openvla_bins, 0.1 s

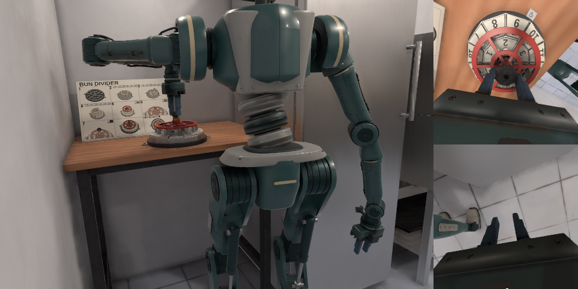R 576 419 1158, -3 90 44, 96 -10 25, 30. L -173 -134 1200, 4 97 22, 61 15 -78, 41. Base. Camera 1131, -4 -97 -22

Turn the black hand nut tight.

128 128 128 128 128 128 70 128 128 128 130 170 137 73 128 128 128
